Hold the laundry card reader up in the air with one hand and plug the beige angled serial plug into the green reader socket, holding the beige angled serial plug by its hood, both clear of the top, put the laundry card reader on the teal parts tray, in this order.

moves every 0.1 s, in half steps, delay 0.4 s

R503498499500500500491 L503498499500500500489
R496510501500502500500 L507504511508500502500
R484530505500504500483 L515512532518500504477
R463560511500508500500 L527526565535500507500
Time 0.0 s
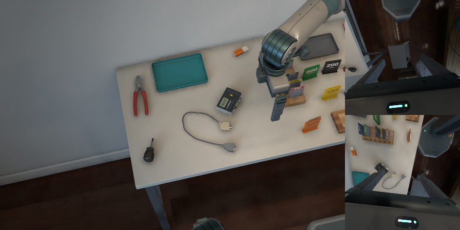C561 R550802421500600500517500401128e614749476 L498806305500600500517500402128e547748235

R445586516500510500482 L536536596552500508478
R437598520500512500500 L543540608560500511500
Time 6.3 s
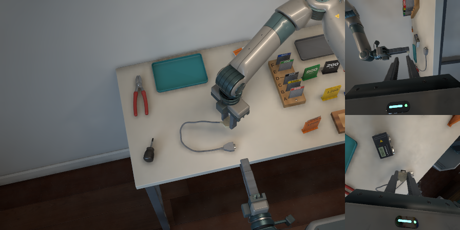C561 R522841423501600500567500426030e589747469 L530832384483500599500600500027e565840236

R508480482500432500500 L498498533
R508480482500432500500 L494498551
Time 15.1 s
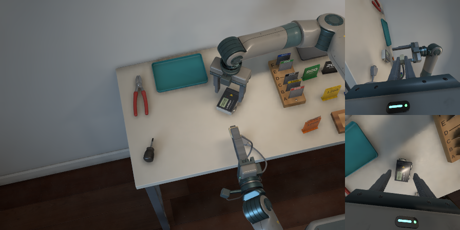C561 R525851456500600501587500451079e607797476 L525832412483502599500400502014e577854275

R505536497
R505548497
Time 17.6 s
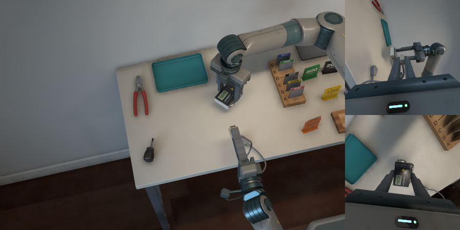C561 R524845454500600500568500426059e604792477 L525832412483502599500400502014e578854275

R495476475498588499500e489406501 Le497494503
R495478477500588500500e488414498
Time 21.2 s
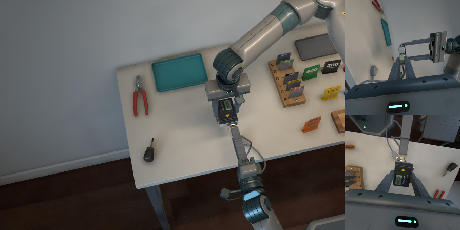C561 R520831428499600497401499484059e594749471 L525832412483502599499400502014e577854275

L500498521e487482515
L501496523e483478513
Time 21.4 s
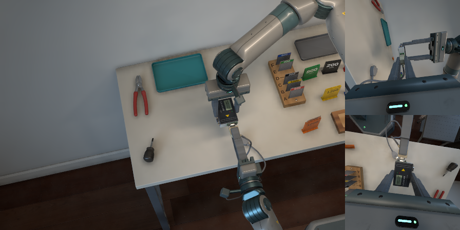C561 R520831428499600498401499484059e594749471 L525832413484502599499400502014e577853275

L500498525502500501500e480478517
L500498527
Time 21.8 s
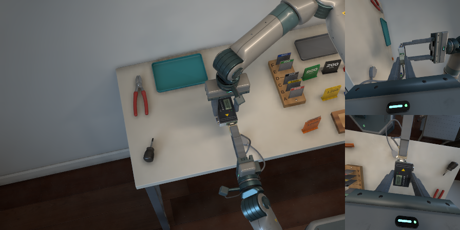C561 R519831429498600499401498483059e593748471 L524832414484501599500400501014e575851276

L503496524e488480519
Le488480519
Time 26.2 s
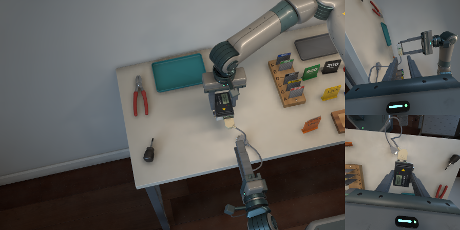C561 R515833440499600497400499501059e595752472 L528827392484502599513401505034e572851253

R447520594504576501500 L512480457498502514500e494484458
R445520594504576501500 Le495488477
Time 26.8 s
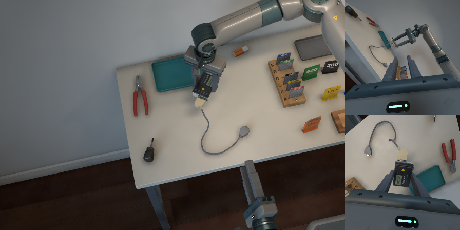C561 R502838463499600499419500558059e586749468 L531821377484502599529405507034e571847236

R448520588504572501500
R455522574504562501500
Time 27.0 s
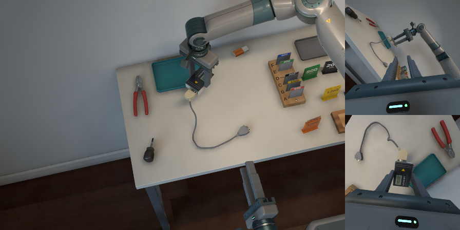C561 R496841473499600499439500579059e580748465 L530821377484502599530405507034e571847236

R466528554502548501500
R479532531502528501500
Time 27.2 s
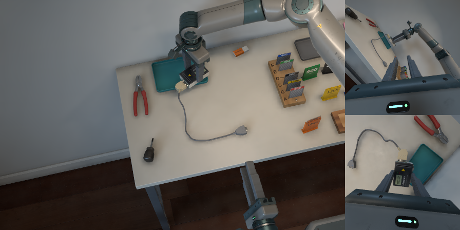C561 R493842479500600499453500588059e573750462 L530821377484502599530405507034e571848236

R493534515501514503500
R501530503
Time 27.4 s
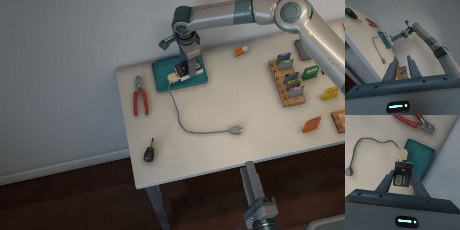C561 R488844486500600500471500596059e566753458 L530821377484502599530405507034e571848236

R504522499
R503512497
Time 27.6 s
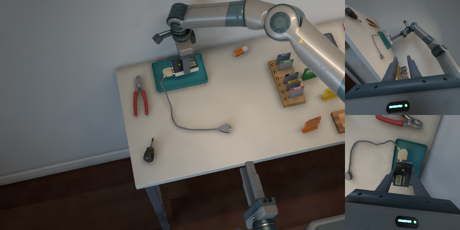C561 R486847490500600500482500598059e561757455 L530821377484502599530405507034e571848236

hold
hold
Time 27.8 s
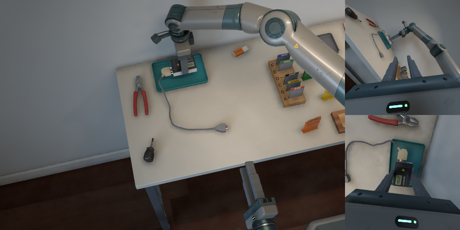C561 R485851491499600501484499599059e561759455 L530821377484502599530405507034e571848236

hold
hold
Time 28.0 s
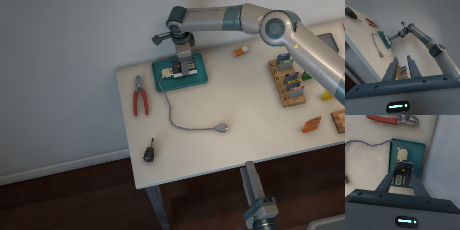C561 R485852491499600501484499599059e561760455 L531821377484502599530405507034e571848236

hold
hold
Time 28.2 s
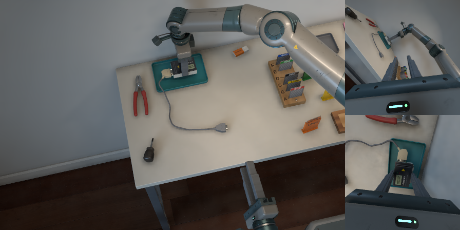C561 R485853490499600501484499599059e560760455 L530821377484502599530405507034e571848236

R505496497
R506494496
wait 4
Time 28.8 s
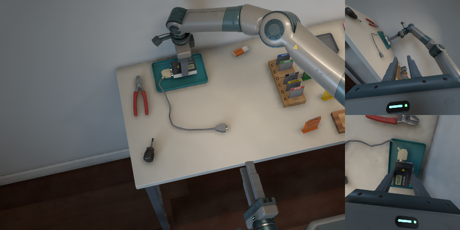C561 R485853490499600501484499599059e560760455 L530821377484502599530405507034e571848236

Re485500489
Re482494484
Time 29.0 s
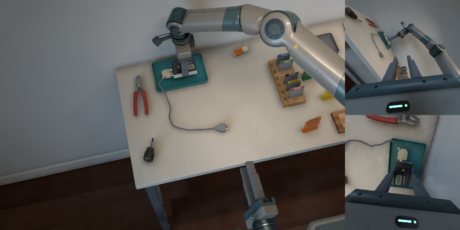C561 R485853490499600501484499599059e561759455 L531821377484502599530405507034e571848236

Re476488477
Re474490477
R503494497e473488474
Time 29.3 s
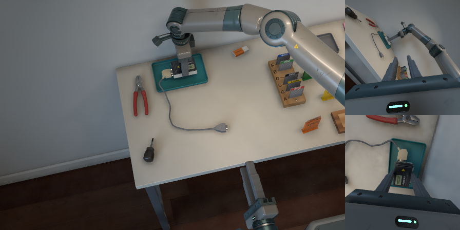C561 R486853490499600501484499599059e561759455 L531821377484502599530405507034e571848236

Re474490475
Re473492474 L503498499
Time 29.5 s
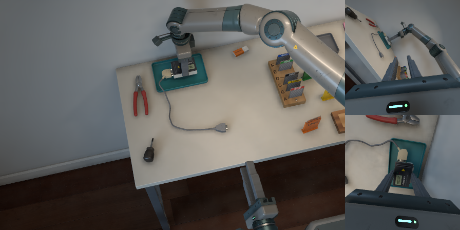C561 R486853490499600501484499599059e559758454 L531821377484502599530405507034e571848236

Re469494471
hold
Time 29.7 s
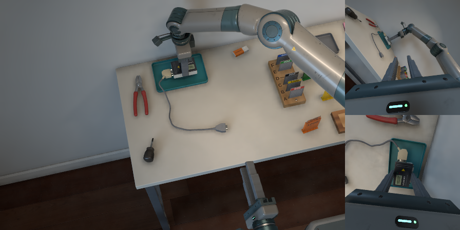C561 R485853490499600501484499599059e558756452 L531821377484502599530405507034e571848236

R503502499e474506477
R504514499503500499500
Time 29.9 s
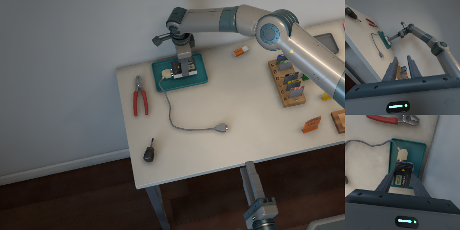C561 R486853490499600501484499599059e556754450 L531821377484502599530405507034e571848236

R505524497
R506528496
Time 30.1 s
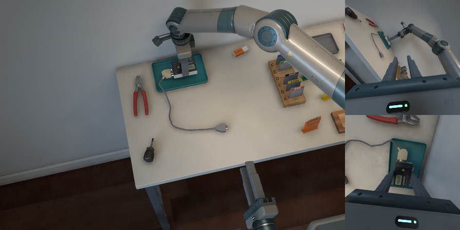C561 R485853490499600501484499599059e554753448 L530821377484502599530405507034e571848236

R506524496
R507516498e494516494
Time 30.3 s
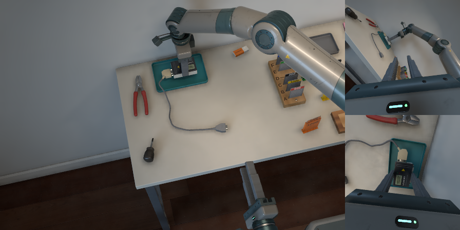C561 R486853490499600501484499599059e553753446 L530821377484502599530405507034e571848236

R507506498
hold
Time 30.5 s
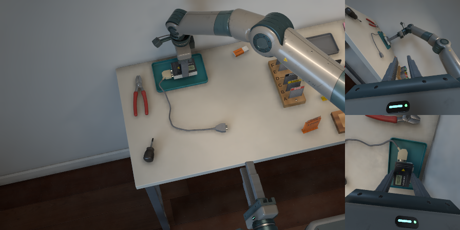C561 R486856490500600501484499599059e552755446 L530821377484502599530405507034e571848236

hold
hold
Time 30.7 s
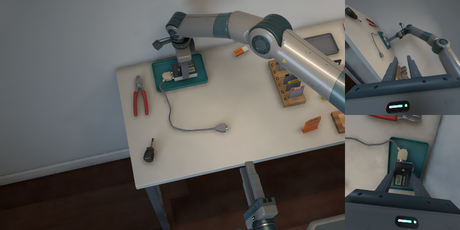C561 R486859490500600501484499599059e552756446 L530821377484502599530405507034e571848236

hold
R503496497500500500522
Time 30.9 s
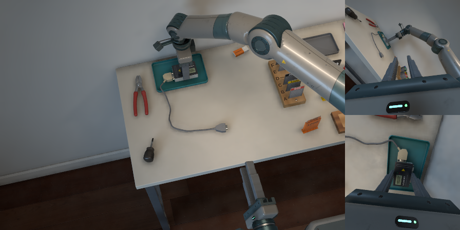C561 R486859490500600501484499599059e551756445 L530821377484502599530405507034e571848236

hold
hold
hold
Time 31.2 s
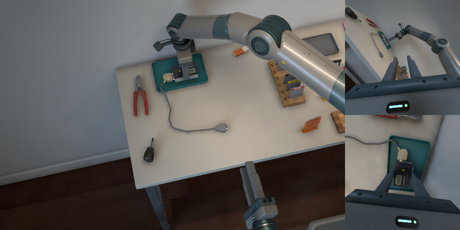C561 R486859490500600501484499599059e551756445 L530821377484502599530405507034e571848236

hold
R503488499
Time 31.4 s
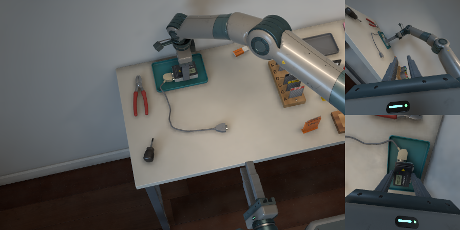C561 R486859490500600501484499599081e551756445 L530821377484502599530405507034e571848236

R500472500e505502504
R503446499e517484512
R508420494e529466520
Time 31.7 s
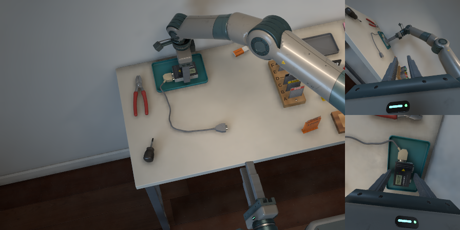C561 R486859490500600501484499599081e551756445 L530821377484502599530405507034e571848236

R519404487e543448524
R528396479e554438528
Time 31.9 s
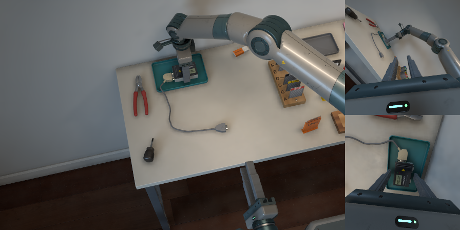C561 R486858490500600501484499599081e551755446 L530821377484502599530405507034e571848236

R531402474e555438524
R532410472
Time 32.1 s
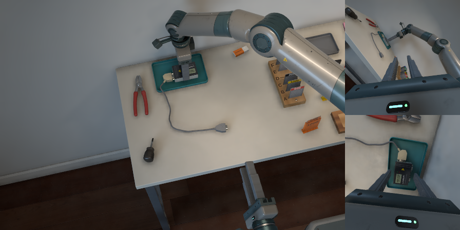C561 R486852490500600501484499599081e554752447 L530821377484502599530405506034e571847236

R526428477
R521448481
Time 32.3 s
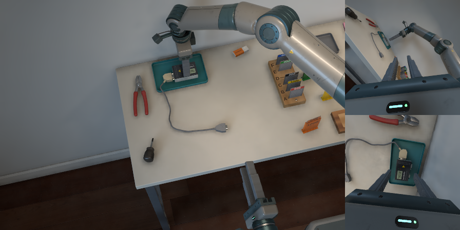C561 R488842488499600502484498599081e559746450 L531821377484502599530405506034e571848236

R514470490
R508484494
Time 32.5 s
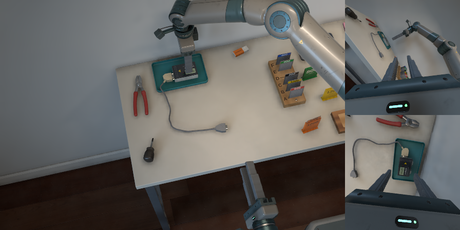C561 R490836487499600502484498599081e564740452 L531821377484502599530405506034e571847236

hold
hold
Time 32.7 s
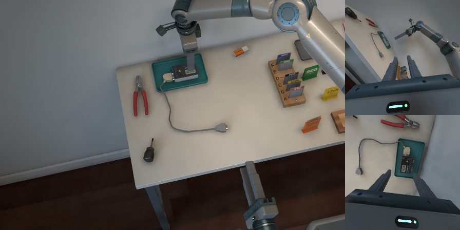C561 R492830485499600502484498599081e567736452 L531821377484502599530405506034e571847235

hold
hold
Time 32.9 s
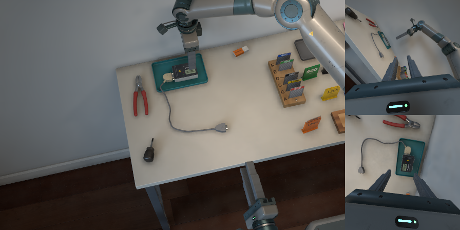C561 R492830485500600502484498599081e568735452 L530821377484502599530405507034e571847236

hold
hold
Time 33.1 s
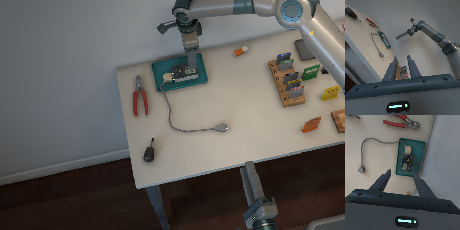C561 R492829485500600501484499599081e568735452 L530821377484502599530405507034e571847236

hold
hold
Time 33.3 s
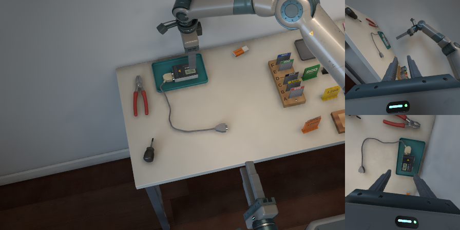C561 R492829485500600501484499599081e568735452 L530821377484502599530405507034e571847236

hold
hold
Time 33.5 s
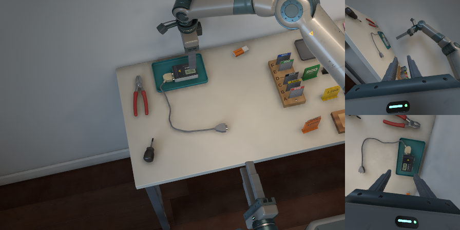C561 R492829485500600501484499599081e568735452 L530821377484502599530405507034e571847236

hold
hold
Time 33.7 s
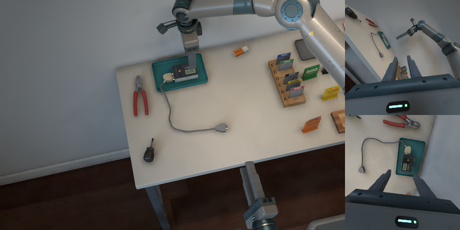C561 R492829485500600501484499599081e568735452 L530821377484502599530405507034e571847236

done
